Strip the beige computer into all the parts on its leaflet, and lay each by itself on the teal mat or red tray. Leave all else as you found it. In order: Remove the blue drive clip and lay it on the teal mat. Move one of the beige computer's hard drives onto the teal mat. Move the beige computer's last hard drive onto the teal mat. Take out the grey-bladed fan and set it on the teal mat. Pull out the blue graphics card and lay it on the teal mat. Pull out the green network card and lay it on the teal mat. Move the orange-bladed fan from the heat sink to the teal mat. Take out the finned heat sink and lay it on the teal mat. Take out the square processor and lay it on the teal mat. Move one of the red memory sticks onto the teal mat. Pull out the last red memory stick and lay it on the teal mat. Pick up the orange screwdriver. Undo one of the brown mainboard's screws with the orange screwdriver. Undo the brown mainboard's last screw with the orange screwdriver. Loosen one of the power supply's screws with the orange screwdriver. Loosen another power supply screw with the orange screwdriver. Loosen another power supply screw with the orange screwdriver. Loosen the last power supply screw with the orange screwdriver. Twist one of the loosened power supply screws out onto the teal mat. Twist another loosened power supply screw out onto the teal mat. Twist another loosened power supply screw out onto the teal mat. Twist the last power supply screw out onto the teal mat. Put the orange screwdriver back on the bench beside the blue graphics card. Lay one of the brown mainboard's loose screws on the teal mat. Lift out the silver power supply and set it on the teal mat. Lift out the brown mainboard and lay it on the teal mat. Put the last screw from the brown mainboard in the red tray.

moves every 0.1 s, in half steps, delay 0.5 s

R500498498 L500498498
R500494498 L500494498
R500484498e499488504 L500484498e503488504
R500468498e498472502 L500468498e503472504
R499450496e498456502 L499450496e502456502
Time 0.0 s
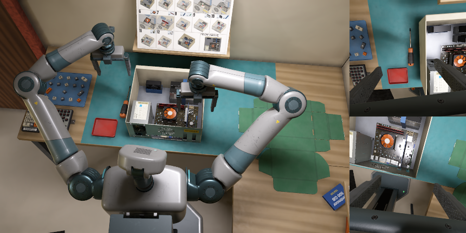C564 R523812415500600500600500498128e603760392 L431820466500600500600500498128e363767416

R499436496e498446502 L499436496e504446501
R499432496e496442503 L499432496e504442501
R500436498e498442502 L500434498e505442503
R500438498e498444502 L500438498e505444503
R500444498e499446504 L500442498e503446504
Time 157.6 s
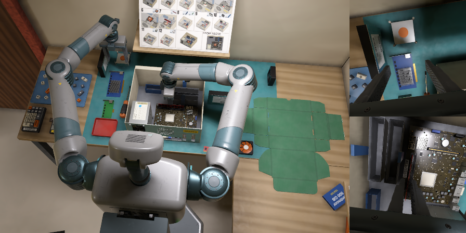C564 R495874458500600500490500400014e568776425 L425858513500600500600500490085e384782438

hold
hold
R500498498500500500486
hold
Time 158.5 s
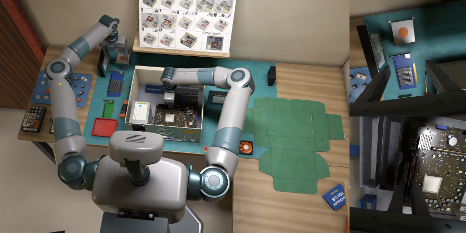C564 R495882458500600500490500400006e567781426 L425858513500600500600500490085e384782438

R502470502
R500442502e502462498
R502412500
R503390492
R511372485
R529368471498502500500
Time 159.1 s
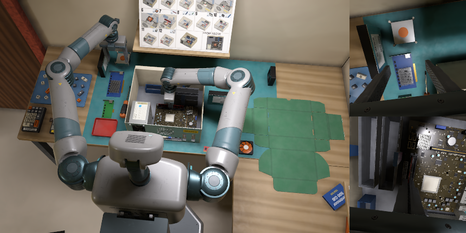C564 R495882457500600500490500400002e567781426 L425858513500600500600500490085e384782438

R550372455496510500500
R570384437488542499500e572426453
R583396424480578498500
R595408417473604494500
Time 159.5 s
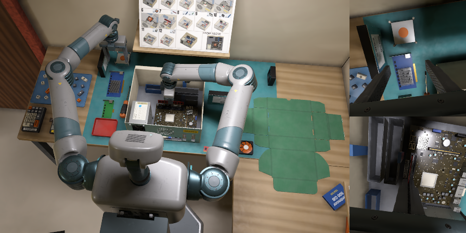C564 R495871458500600501490501400002e568774425 L425858513500600500600500490085e384782438

R602420412469618489500
R610434409466622485500e580456434
R616446407464624479500e582462430
R622464408464624475500e580472428
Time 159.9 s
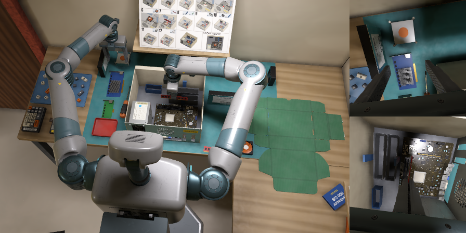C564 R501851452500600499484499401002e577761420 L425858513500600500600500490085e384782438

R624482408465622469500e578484428
R626508414464620463500e570496435
R623532418464618459500e561508444
R614560429463616453500e553536463
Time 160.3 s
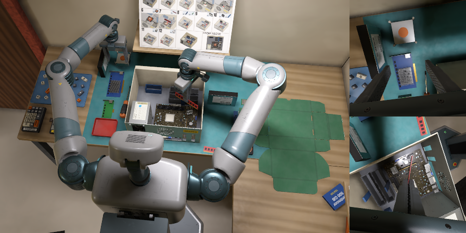C564 R516838440499599485432488428002e590752409 L425858513500600500600500490085e384782438

R601584438463614447500e548574479
R582606450462612443500e532592501
R565622462462608439500e520610516
R544632472464604435500e501616532
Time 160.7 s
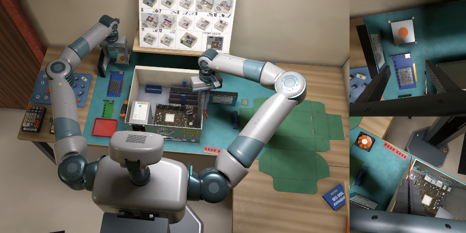C564 R535834426497595469401492488002e604748397 L425858513500600500600500490085e384782438

R526638477463600431500e484618544
R513640485465596427500e467616553
R505636487467588429500e459610554
R499616492474566442500e458594544 Le510508503
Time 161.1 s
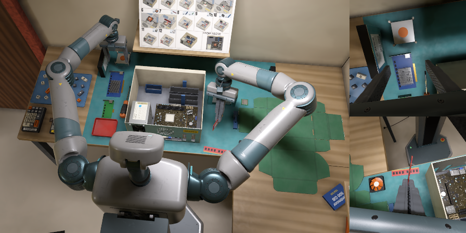C564 R552846416495588452415521548002e612756392 L425858513500600500600500490085e384782438

R499590492482544462500e463572536
R498562496492524479500e472548525
R500542496e481532516
R500524498
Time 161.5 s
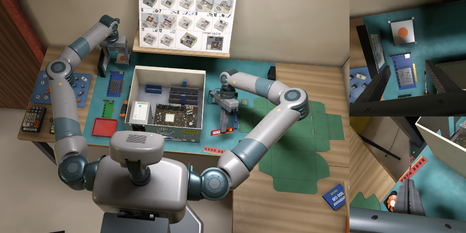C564 R558867412494578437465557574002e611774397 L425857513500600500600500490085e384782438

R500512498
hold
hold
hold
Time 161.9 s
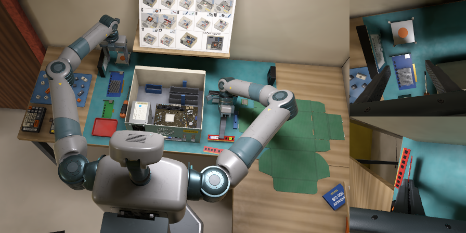C564 R558883411493571430505571571002e606787403 L425858513500600500600500490085e384782438

hold
R498498498
hold
hold
